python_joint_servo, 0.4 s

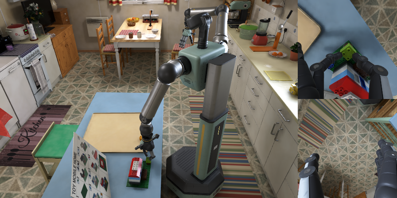R joints -29 138 29 95 -74 40 35, 528 -390 395, 0 0 -100, 0 100 0, 126, tips 0 -75 145, 23 74 147, 0 74 147, -23 74 147. L joints 50 137 -126 114 -22 6 59, -55 602 66, -1 -2 -100, -100 2 1, 21, tips 0 20 145, 23 -97 134, 0 -19 146, -23 -98 133. Torso joints 786. Base. Camera -769 1164 1112, 64 -52 -56, -65 -76 -3
right.servo_j([-0.507, 2.415, 0.503, 1.651, -1.300, 0.698, 0.609])
right.gripper.move(0.126)
right.move_thumb(0.000, -0.075, 0.145)
right.move_index(0.023, 0.074, 0.147)
right.move_middle(0.000, 0.074, 0.147)
right.move_ring(-0.023, 0.074, 0.147)
left.servo_j([0.881, 2.383, -2.194, 1.993, -0.385, 0.099, 1.036])
left.gripper.move(0.021)
left.move_thumb(0.000, 0.020, 0.145)
left.move_index(0.023, -0.097, 0.134)
left.move_middle(0.000, -0.019, 0.146)
left.move_ring(-0.023, -0.098, 0.133)
torso.move(0.786)
base.move(0.000, 0.000, 0.000)

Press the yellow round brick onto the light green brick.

right.servo_j([-0.507, 2.414, 0.503, 1.652, -1.299, 0.697, 0.609])
left.servo_j([0.869, 2.395, -2.180, 2.004, -0.390, 0.104, 1.037])
left.gripper.move(0.025)
left.move_thumb(0.000, 0.023, 0.145)
left.move_index(0.023, -0.104, 0.128)
left.move_middle(0.000, -0.021, 0.147)
left.move_ring(-0.023, -0.102, 0.130)
